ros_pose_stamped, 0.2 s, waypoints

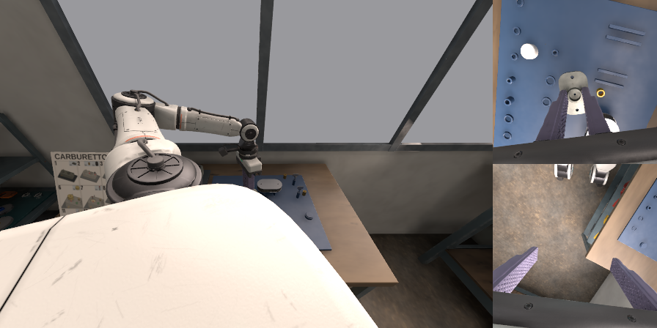R 441 5 423, 0 0 -100, 0 100 0, 128. L 264 508 91, -2 -9 -100, -4 100 -9, 25. Base. Head 70 38. Camera 100 81 586, 27 74 -61, 94 -34 0
right_pose: {position: {x: 0.4412, y: 0.0049, z: 0.4226}, orientation: {x: 0.000, y: -1.000, z: -0.001, w: 0.001}}
right_gripper: {position: 0.1280}
left_pose: {position: {x: 0.2638, y: 0.5077, z: 0.0911}, orientation: {x: 0.018, y: -0.999, z: 0.044, w: 0.011}}
left_gripper: {position: 0.0254}
base: {forward: 0.0000, left: 0.0000, turn_left: 0.000}
head: {pan: 1.220, tilt: 0.662}

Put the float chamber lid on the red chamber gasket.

right_pose: {position: {x: 0.4411, y: 0.0049, z: 0.4229}, orientation: {x: 0.000, y: -1.000, z: 0.000, w: 0.000}}
left_pose: {position: {x: 0.2280, y: 0.5421, z: 0.1043}, orientation: {x: 0.094, y: -0.995, z: 0.037, w: 0.014}}
left_gripper: {position: 0.0215}
base: {forward: 0.0001, left: -0.0001, turn_left: 0.000}
head: {pan: 1.219, tilt: 0.662}
